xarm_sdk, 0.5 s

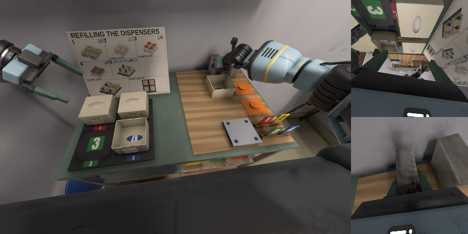R 781 -338 919, 77 -1 -64, -1 -100 0, 40. L 544 292 1042, 0 -64 -77, 98 -14 12, 110. Base. Head -8 55. Camera 184 -10 1304, 57 -8 -82, -14 -99 0
right.set_servo_cartesian([780.9, -337.6, 919.1, -179.9, -50.2, -0.9])
right.set_gripper_position(312)
left.set_servo_cartesian([543.5, 292.3, 1042.4, 171.4, 39.2, 76.4])
left.set_gripper_position(848)
base.move(0.0, 0.0, 0.0)
head.move(-7.9, 54.9)

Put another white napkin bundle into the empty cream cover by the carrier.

right.set_servo_cartesian([778.4, -334.1, 954.3, -179.5, -50.2, -1.2])
right.set_gripper_position(266)
left.set_servo_cartesian([543.5, 292.4, 1042.2, 171.4, 39.2, 76.4])
base.move(0.0, 0.1, 0.0)
